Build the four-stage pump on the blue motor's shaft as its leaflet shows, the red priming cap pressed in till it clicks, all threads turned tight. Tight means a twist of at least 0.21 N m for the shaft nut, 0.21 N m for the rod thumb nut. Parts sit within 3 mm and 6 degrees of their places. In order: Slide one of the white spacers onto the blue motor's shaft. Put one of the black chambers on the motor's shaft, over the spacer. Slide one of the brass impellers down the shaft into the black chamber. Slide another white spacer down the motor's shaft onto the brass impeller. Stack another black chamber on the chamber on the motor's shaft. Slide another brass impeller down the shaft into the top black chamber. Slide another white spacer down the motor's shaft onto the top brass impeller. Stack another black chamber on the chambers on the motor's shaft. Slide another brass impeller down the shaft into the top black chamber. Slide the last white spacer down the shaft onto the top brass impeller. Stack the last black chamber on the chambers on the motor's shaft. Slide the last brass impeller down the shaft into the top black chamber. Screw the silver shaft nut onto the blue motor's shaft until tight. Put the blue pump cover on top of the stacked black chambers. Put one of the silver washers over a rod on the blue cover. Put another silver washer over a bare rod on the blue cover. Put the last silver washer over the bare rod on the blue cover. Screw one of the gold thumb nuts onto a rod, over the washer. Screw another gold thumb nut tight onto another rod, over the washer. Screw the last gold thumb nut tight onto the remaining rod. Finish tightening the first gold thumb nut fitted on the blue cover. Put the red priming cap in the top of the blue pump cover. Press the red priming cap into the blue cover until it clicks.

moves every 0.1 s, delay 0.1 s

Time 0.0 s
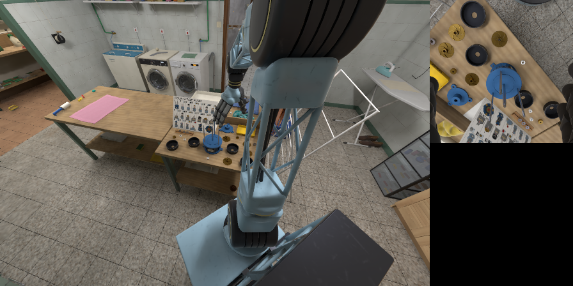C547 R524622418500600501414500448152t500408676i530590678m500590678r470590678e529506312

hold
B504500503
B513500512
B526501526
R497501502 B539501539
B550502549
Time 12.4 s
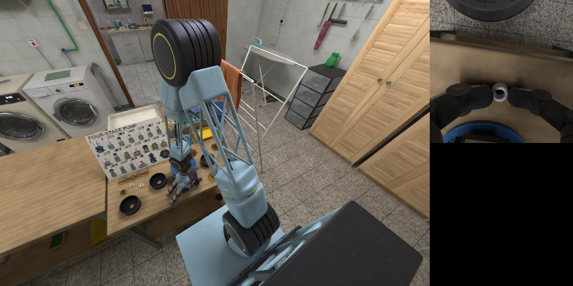C547 R463705348503600495415500447014t500479658i530625657m500516660r470625657e486524338

Rt500500499m500499500
Rt500501498i500498502m500497498r500498502
Rt500503497i500494505m500494496r500494505
R500498500t500505497i500493506m500493496r500493506
R500490500i500493506r500493506
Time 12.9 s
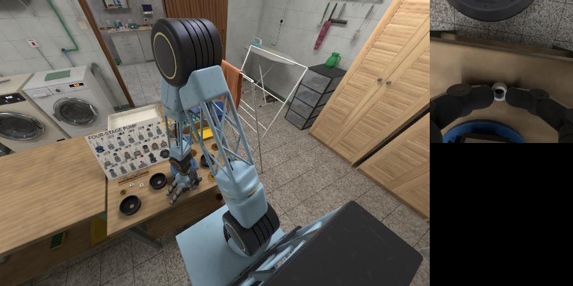C547 R463705348503600495415500447012t500479658i530623659m500514660r470623659e487524338

R500480500t500506497i500492506m500492496r500492506
R500465501i500492506r500492506
R500453502i500492506r500492506
R499446504i500492505r500492505
R498444505
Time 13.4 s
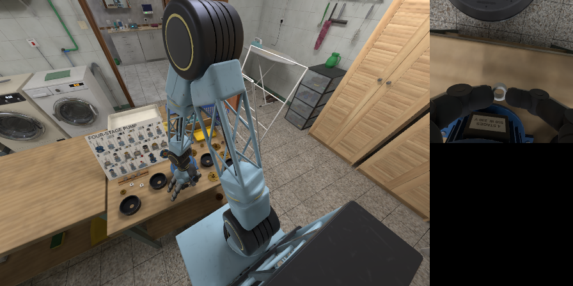C547 R463689349503600496415500447012t500479658i530611668m500514660r470611668e502513325

R496444508499503500500i500497502r500497502
R496444509499507500500i500496502r500496502
R495445513499509500500
R493446516499509500500
R491448520499509499500i500497502r500497502
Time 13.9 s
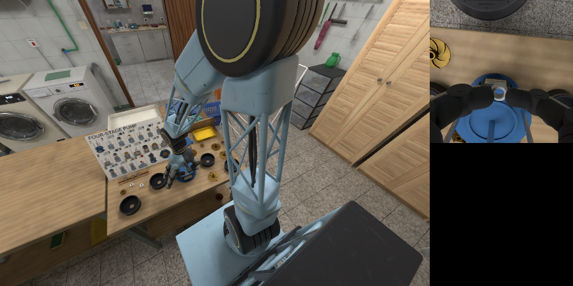C547 R462664353502600495412500453012t500479658i530603673m500514660r470603673e515506307

R490450524499509499500i500496502r500496502
R488453530499509499500
R486458534500509500500i500499500r500499500
R485468537500508500500i500499500r500499500
R485479535500507500500i500498500r500498500
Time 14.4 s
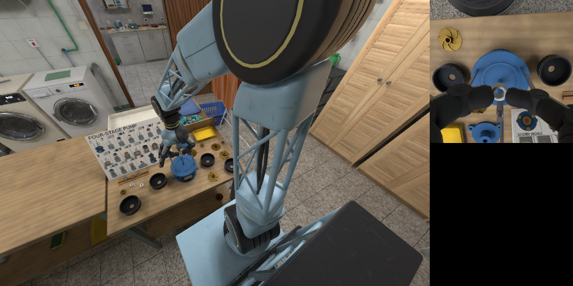C547 R456639365502600495406500466012t500480658i530598675m500514660r470598675e519504299

R489491528500505500500
R492499519500504500500i500497501r500497501
R496502509
hold
hold
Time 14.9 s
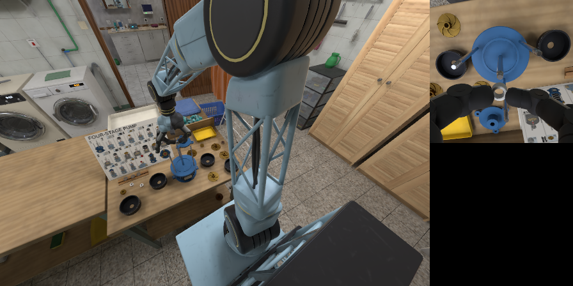C547 R451634377501600494403500475012t500479658i530595676m500514660r470595676e516505307

hold
R501507498
R501515497
R501522497
R500524499
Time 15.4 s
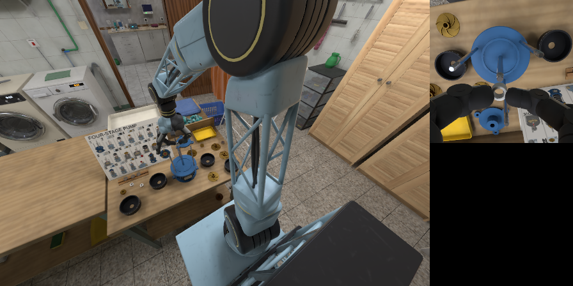C547 R452637377501600494403500474012t500479658i530595676m500514660r470595676e516506308

R500523500
R500522500
R501523500
R501527500
R501534500
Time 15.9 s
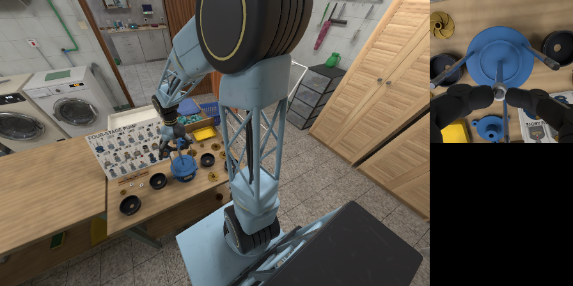C547 R451649376501600494403500475012t500479658i530595676m500514660r470595676e513508315

R500541500
R500543500
R500539500t500504498m500494497
R500528500t500501499m500498499
R500518499t500499500m500501500
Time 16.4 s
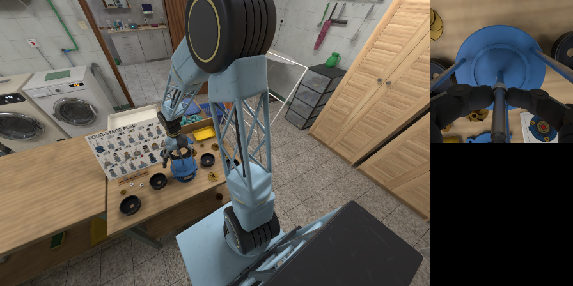C547 R452668376501600494403500475012t500480658i530595676m500514660r470595676e507513327

R501508499
Rt500499500m500502500
Rt500498500i500505497m500504500r500505497
Rt500495500i500516492m500507500r500516492
Rt500496500i500517491r500517491
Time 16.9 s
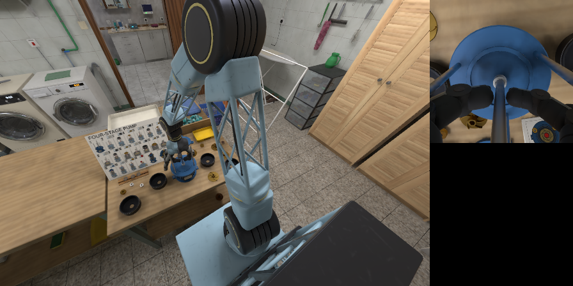C547 R452673376501600494403500475014t500479658i530595676m500516660r470595676e505514330

Rt500498500i500520487r500520487
Ri500515489r500515489
R500495500i500512491r500512491
R500485500
R500469501i500503497r500503497
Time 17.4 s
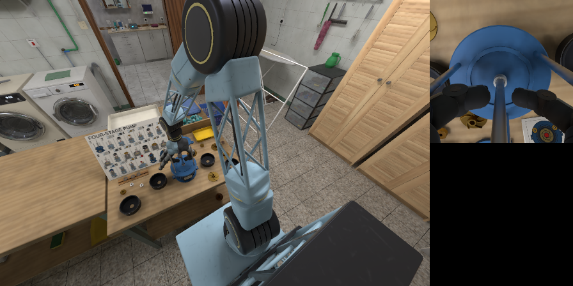C547 R452671376501600494403500475024t500475658i530623659m500522660r470623659e506513328

R500453501
R500445500t500497500i500501499m500503500r500501499
R499443500t500494500i500504496m500507500r500504496
R497449498t500490500m500510500
R492457494t500489502i500504496m500511502r500504496
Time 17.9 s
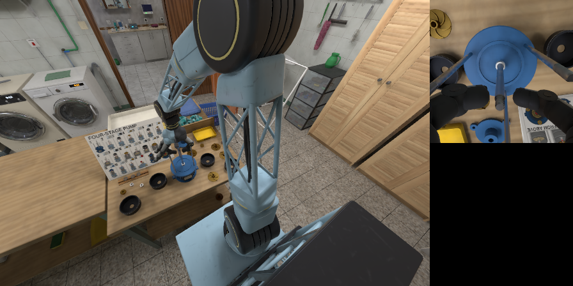C547 R452647376501600495403499474031t500472658i530622659m500526660r470622659e514507312

R481469485t500488507i500504496m500512507r500503497
R466480474t500489511m500512512
R456491466t500489515m500510514r500503497
R452498463t500489512m500510511
R453504463t500489507m500510506
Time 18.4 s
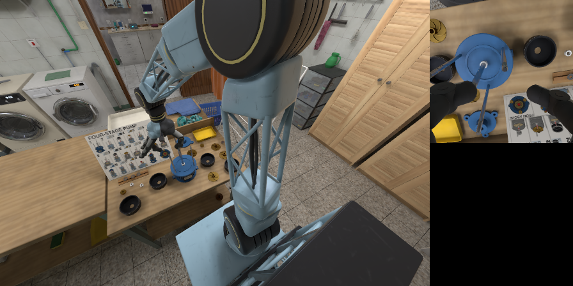C547 R440636367501600495403500475063t500457668i530622659m500543672r470621660e514506306

R453509463t500489503m500511503
R453515462t500491500m500511501r500503497
R450521462t500499499m500512500
R455522464t500492500m500512500
R457524466500499501500t500491500m500511500r500503497
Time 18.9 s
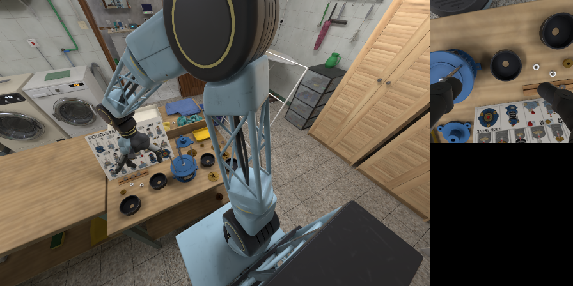C547 R417641348502600494403501475098t500437676i530622659m500559678r470620661e503509311

R458529467
R459533469r500503497
R463537471r500503497
R467542474r500503497
R471547477r500503497
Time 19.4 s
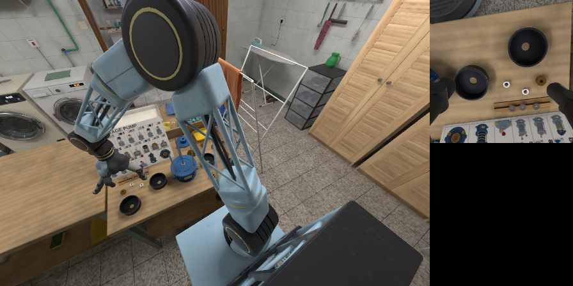C547 R396655332503600494403501474117t500429676i530622659m500570679r470618663e484516318

R476551481r500503497
R482552486
R488550491r500505496
R493541496
R498530499
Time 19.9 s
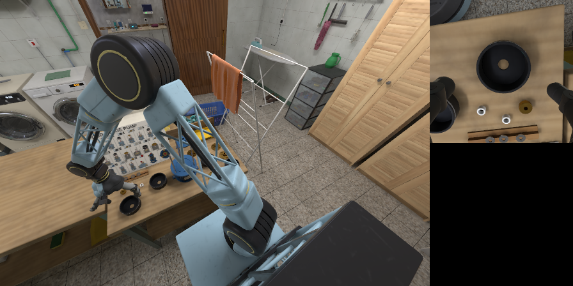C547 R385680322503600494404501474117t500429676i530622659m500570679r470616665e464529323

R500517500r500505496
R501508500r500505496
hold
hold
hold
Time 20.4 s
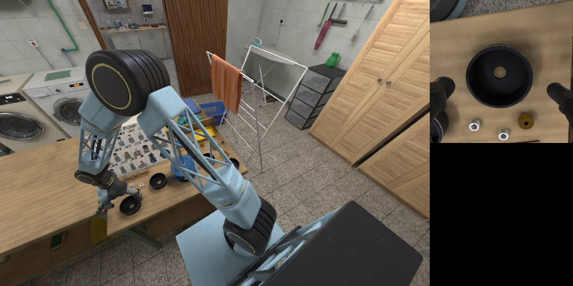C547 R384689322502600494403500474117t500429676i530622659m500570679r470623658e459533325

hold
R500505500
R500512500t500501500i500503497
R500517499t500505500m500496500
R500517500t500508500m500493500
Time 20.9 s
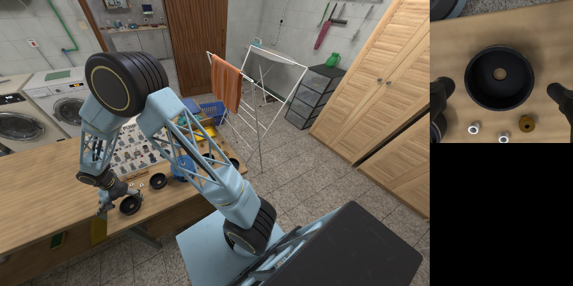C547 R384693322502600494403500474116t500430676i530622660m500569679r470625657e457535326

R500514500t500511500i500503497m500490500
R500512500t500509500m500489500
R500508499m500489500
Rt500492500m500489500
Rt500496500m500498500
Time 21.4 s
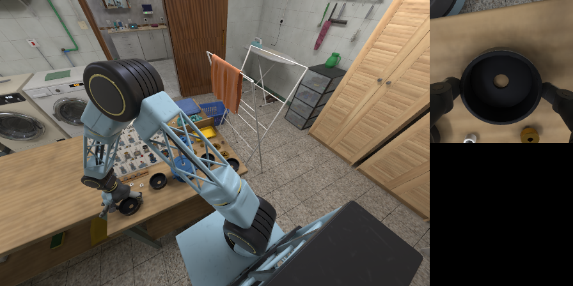C547 R384698322502600494403500474096t500439676i530621661m500558678r470625657e454538326

Rt500502501i500502499m500494500r500496503
Rt500509500i500497502m500489499r500493506
Ri500493505m500488499r500493506
Rt500513500i500492506m500483499r500492506
R500494500t500513500i500492506m500482498r500492506
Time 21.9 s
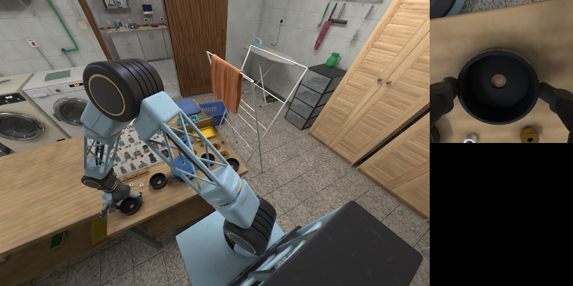C547 R384698322502600494403500474094t500436676i530616664m500554678r470618662e454538326

R501483501i500492505r500492506
R502468502i500492505r500492505
R504453503i500492505m500483498r500492505
R507444506i500492505r500492505
R511441509i500492504r500492505
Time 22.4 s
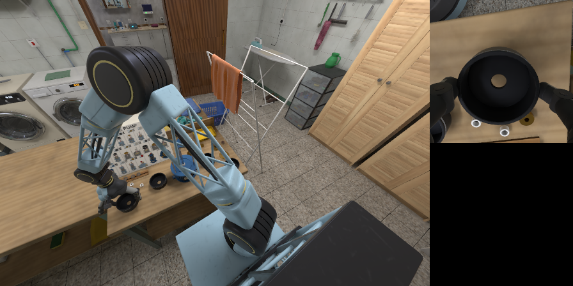C547 R385684323501600494403500474093t500437676i530605671m500553678r470606671e461532324

R516442513
R520444516
R524447520i500496502
R528450523
R531454526
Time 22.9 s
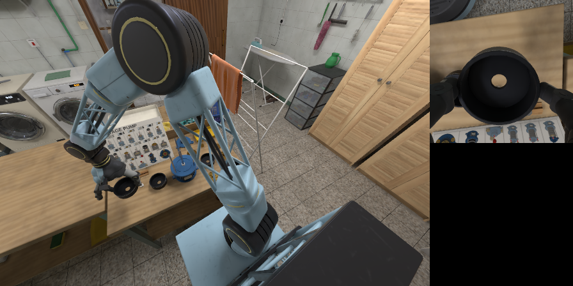C547 R394656330501600495404499474093t500438676i530597675m500554678r470599675e482518319

R535457528
R538462531
R540465532
R542469534
R543472535
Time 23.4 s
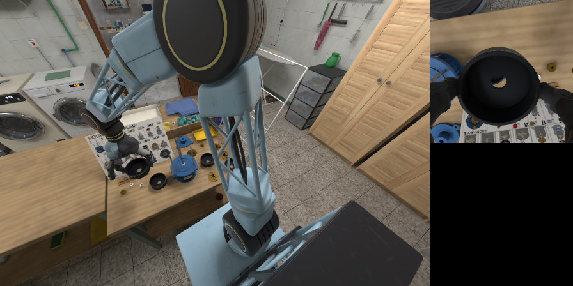C547 R412636344501600495404499474093t500437676i530595677m500554678r470599675e501509311

R545476536
R546480537
R546484538
R547488538
R545493537
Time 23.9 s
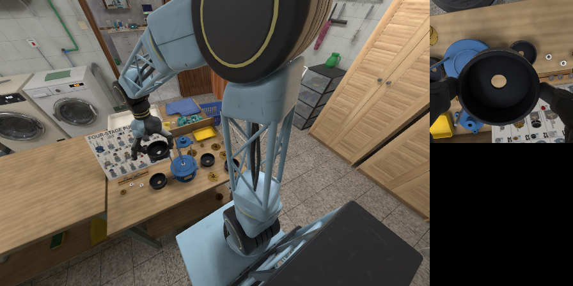C547 R434626363501600494404499474093t500437676i530595677m500554678r470599675e514505303

R542499533
R533504527
R522508517
R511508508
R504505503
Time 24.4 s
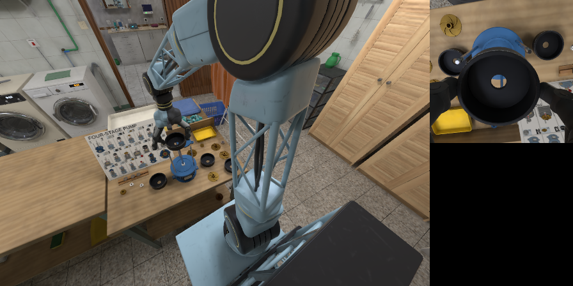C547 R451627376501600494404500474093t500437676i530595677m500554678r470599675e518505303

R500501501500500500500
hold
hold
R500507500
R500515500
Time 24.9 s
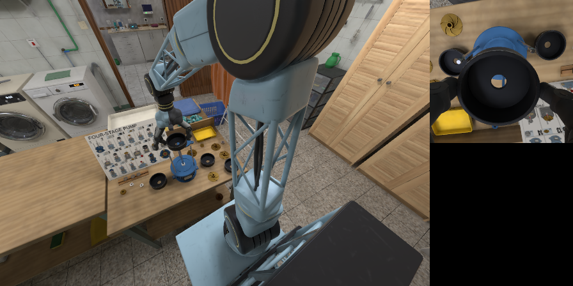C547 R451628377501600494404500474093t500437676i530595677m500554678r470599675e518505303

R500522500
R500523500
R501522500
R501521500
R500521500
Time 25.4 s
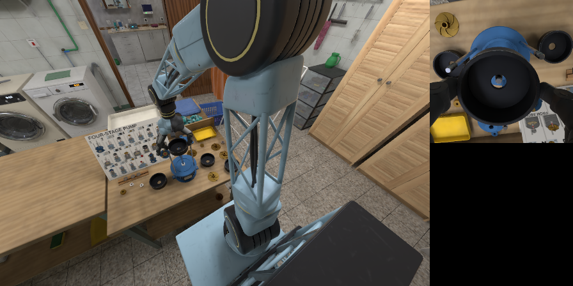C547 R451640377502600494404500474093t500437676i530595677m500554678r470599675e515506310

R500523500
R500531500
R500538500
R500543499
R500543499
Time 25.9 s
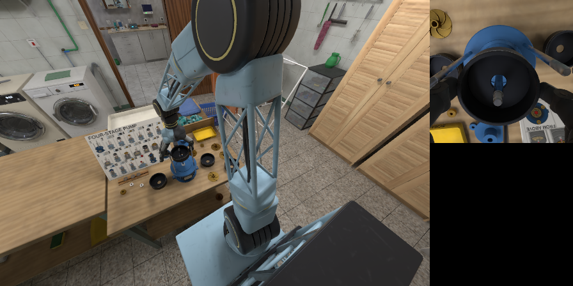C547 R451654377502600494404500474093t500437676i530595677m500554678r470599675e511509317

R500540499
R501534500
R500525500
R500516500t500509500m500487499
R500508500t500503500m500496500
